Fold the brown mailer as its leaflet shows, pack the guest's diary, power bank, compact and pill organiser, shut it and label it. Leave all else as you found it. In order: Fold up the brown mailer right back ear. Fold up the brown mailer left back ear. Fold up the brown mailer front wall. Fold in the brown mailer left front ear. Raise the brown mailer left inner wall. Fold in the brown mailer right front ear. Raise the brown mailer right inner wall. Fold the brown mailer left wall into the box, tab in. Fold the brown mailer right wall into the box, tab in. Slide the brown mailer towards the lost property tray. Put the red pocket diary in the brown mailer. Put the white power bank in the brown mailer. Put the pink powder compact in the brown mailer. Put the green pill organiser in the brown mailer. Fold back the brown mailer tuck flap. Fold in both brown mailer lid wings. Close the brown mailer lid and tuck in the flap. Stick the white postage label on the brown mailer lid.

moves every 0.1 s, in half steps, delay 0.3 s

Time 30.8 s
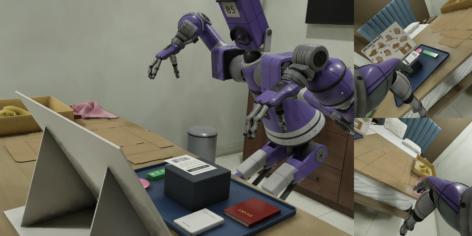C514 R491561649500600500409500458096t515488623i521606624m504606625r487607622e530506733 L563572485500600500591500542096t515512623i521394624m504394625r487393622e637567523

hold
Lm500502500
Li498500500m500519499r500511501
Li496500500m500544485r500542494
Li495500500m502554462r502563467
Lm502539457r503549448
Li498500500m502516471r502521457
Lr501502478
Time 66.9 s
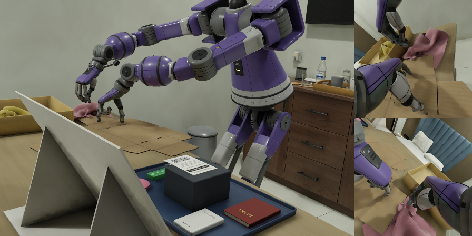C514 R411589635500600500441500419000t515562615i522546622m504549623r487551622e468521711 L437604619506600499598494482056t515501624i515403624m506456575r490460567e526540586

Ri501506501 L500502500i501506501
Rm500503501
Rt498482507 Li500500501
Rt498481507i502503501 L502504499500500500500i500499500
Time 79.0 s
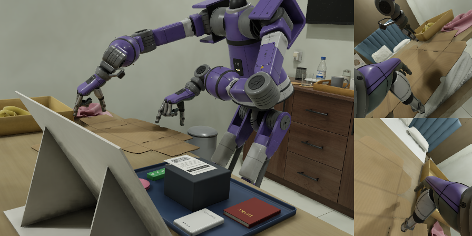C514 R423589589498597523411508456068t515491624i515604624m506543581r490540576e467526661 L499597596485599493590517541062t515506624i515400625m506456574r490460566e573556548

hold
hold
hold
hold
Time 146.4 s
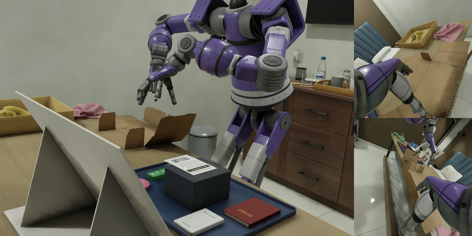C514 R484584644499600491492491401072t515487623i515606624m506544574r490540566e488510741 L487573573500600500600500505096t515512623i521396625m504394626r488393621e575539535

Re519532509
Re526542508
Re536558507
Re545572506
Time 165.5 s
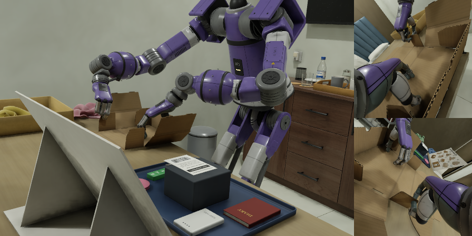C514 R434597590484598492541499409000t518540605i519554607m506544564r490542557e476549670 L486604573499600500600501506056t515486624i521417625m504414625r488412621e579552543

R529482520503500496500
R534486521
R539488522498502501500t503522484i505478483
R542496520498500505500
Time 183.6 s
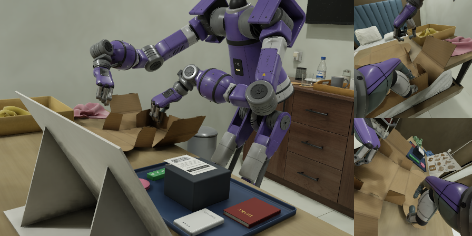C514 R436582587484598493541500409013t517527606i518567608m507544574r490540566e474545670 L486596606481593532586500551000t516460623i522447625m504449624r488451621e575563556

R500520500t500503499i500497498 L487504491i498527484
R500536500t500502500i500498500
R500542500t500502499i500497499
R500536500t501510497i502490496m500500498r500500498
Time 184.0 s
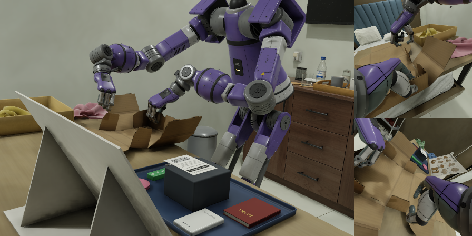C514 R438587583485598492546500411012t517528606i518566608m507544574r490540566e475545665 L483596604481593532586500551000t516460623i521448625m503449624r488451621e574562556

R497520499t500502500i500498500m500500501r500500501
Rt501505498i501495498m500500499r500500499
Rt501511495i502490495m500500497r500500497
Rt500498502i500500502m500500501r500500501
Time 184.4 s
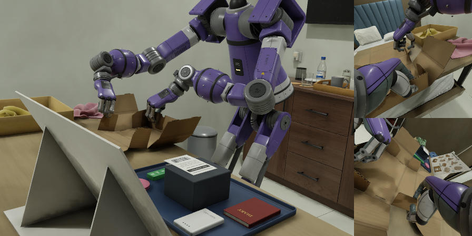C514 R439594583485598492546499411005t518533605i518560606m507544573r490540565e477547664 L482596603481593532586500551000t515460623i521448625m503449624r488451621e573562555

Rt499497504i499502504r500500502
Rt500503499i500496499m500500501r500500501
Rt502516491i503485491m500500497r500500497
Rt503522485i504480486 Lt501466481r501504498
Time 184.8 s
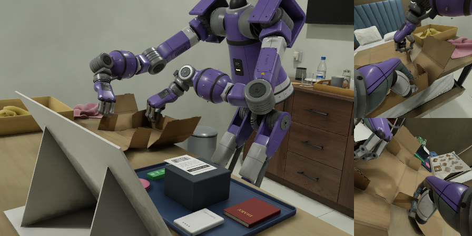C514 R438595583485598491546499411000t518539603i520555605m507544572r490540564e477547664 L482596603481593532586500551000t515460623i521448625m503449624r488451621e573562555

R500500500t502517490i503484490m500500497r500500497
Rm500500497r500500497
Rt503518487i504482487m500500497
Rt503520485i504481485m500500497r500500497
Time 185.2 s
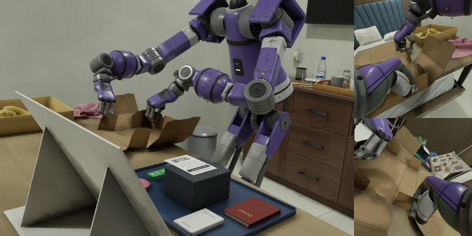C514 R438595583485598492546500411000t518539605i519554606m507544571r490540563e477547664 L482596603481593532586500551000t515460623i521448625m503449624r488451621e573562555

Rm500500497
Rt503522485i505479484m500500497r500501497
Rm500500497
hold
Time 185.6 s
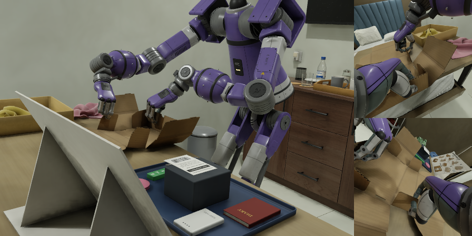C514 R438595583485598491546500411000t518540605i519554607m507544567r490540559e477547664 L482596603481593532586500551000t515460623i521448625m503449624r488450621e573562555

Rm500501498r500501499
hold
hold
R507498510502502499500r500501499
R516494519503502496500 Lt501467482i498528484
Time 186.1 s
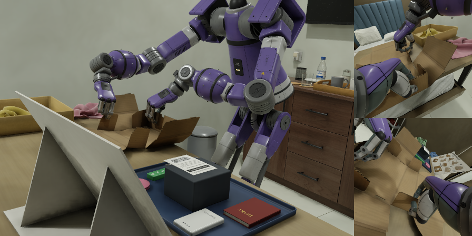C514 R439595583485598492547500411000t518540606i519554608m507544563r490542557e477547664 L482596603481593532586500551000t515460623i521448625m503449624r488450621e573562555

R523492527
R531496528
R535502528499500503500
R537508527498500505500
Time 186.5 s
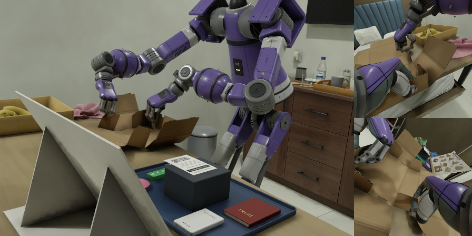C514 R440593585486599493546500411000t517540606i519554608m507545562r490543556e477548666 L482596603481593532586500551000t515460623i521448625m503449624r488450621e573562555

R538516524496500506500
R535522523497500508500
R534530521497500508500
R531534519497502508500
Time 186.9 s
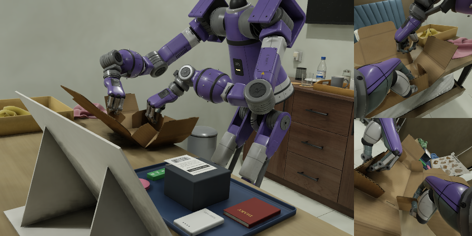C514 R447592590482598491545500411000t516541605i519554608m507545562r490543556e478552675 L482596603481593532586500551000t515460623i521448625m503449624r488450621e573562555

R525536517499502507500
R518536511500500504500
R510530507501500502500
hold
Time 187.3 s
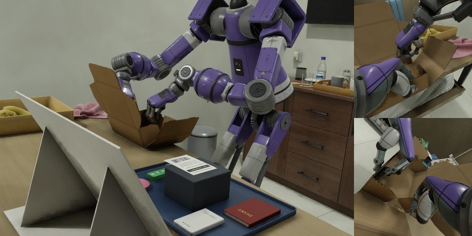C514 R453594593476596487544499410000t516540605i519555608m507545562r490543556e482557684 L482596603481593532586500551000t515460623i521448625m503449624r488450621e573562555

R496518502
hold
Lt500467482i498528483
hold
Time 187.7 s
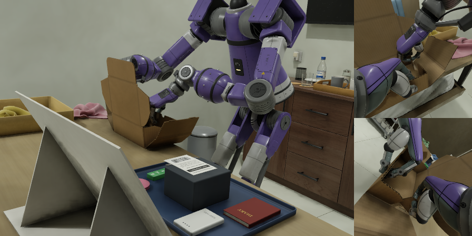C514 R455596594474596486544499410000t517540605i519555608m507545562r490543556e485559687 L482596603481593532586500551000t515460623i521448625m503449624r488450621e573562555

hold
R496520502
R496522502
R497524504
R496524502 Lt499475488i498522488m502507496r500503499
R495524503 L501504502t499491497i500508497m501502499r500501500
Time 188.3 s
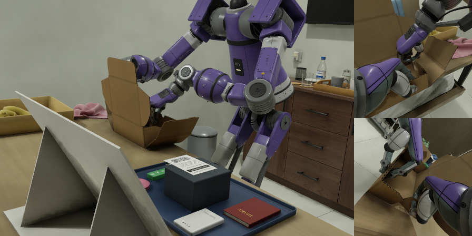C514 R456596595474596486544499410000t517540605i519555608m507545562r490543556e485559687 L482596603481593532586500551000t515460623i521448625m503449624r488450621e573562555

L504504503t500501500i500499500m499500500r500499500
Lt500501500m499499500
Lt500500499i499498500m499498500r500498499
Lt499501500i499498500m500498500r500498500
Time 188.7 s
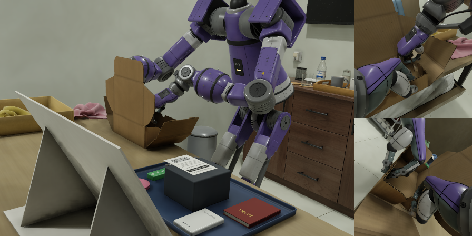C514 R456598595474596486544499410000t517540605i519555608m507545562r490543556e485559688 L482596603481593532586500551000t515461623i521448625m504448624r487450622e573562556

Lt499505500i500492500m500492500r500492500
Lt499510501i500489500m500489501r500490500
Lt500508501m501491501r500490500
Lt500503500r500493500
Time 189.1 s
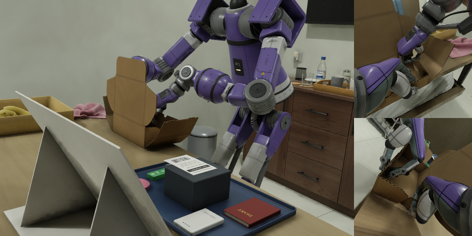C514 R456598595474596486544499410000t517540605i519554608m507545562r490543556e485559688 L483597604481593532586500551003t515464623i520446625m503446624r487447621e574563556

hold
hold
Lt500500501
hold
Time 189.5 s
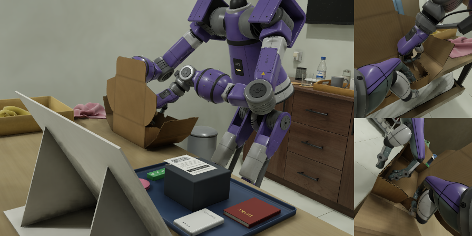C514 R456598595474596486544499410000t517540605i519554608m507545562r490543556e485559688 L483597604481593532586500551022t515472624i520435625m504435625r487436621e574562556

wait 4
R496512500 L505466497t500502500i501498500m500498500r500498500
R495512498 L512430492500502500500e491478476
R495510498 L516406482498504501500t500507500i500493500m500493500r500493500e489464463
R496508497 L519406474496510502500t501512500i500489500m500488500r500488500e493458457
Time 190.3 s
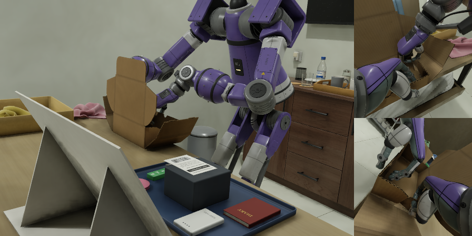C514 R456598595474596486544499410000t517540605i519554608m507545562r490543556e485559688 L483597604481593532586500551022t515471625i520435625m504435625r487434621e574562556

L520424458491520504500t501516500i500485500m500484500r500486501e513452448
L518456443486530504500t500517500i500483500m500483500r500484500
L516472435483534506500t500513500m500488500r500488500
L516480435484536508500
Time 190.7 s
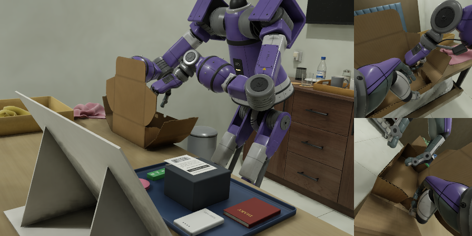C514 R455598595474596487544499410000t517540605i519554608m507545562r490543556e485559688 L486580601481593532588502548036t515479625i521427625m504427626r487427621e572556549

L515482438484536508500i500498500r500497500
L514482436486534507500
L514484436486534507500
L515484438486536507500
